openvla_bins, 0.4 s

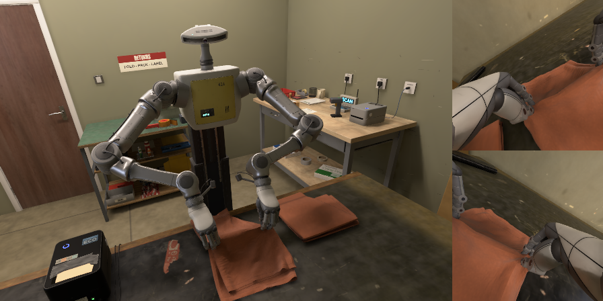R -44 325 892, 19 87 45, 35 36 -86, 0, tips 18 45 133, 26 60 136, 7 62 134, -12 58 132. L 143 283 950, -4 93 38, -35 -36 86, 0, tips 18 -48 132, 26 -61 136, 6 -61 134, -11 -56 132. Base. Camera 768, -8 -90 -42

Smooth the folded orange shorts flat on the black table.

129 135 132 128 128 128 0 128 128 128 128 128 128 128 127 128 128 127 128 129 137 133 128 128 128 0 128 128 128 128 128 128 128 128 128 128 128 128 128 128 128
